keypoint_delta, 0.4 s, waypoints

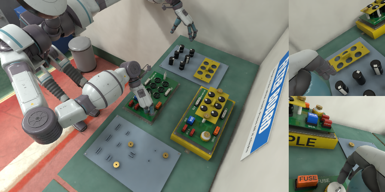R 31 878 543, 13 99 2, 37 -3 -93, 19, tips 23 31 134, 26 84 136, 9 56 79. L 259 760 1048, 0 100 -1, -85 0 53, 119, tips 21 14 152, 30 -130 154, 6 -130 154. Base. Camera 1721, 1 81 58, 100 -2 0

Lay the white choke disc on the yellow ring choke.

R500501500505499486494500514t500507497i501491497m500500500 L499498490501500505498502500m500500500 B500500500
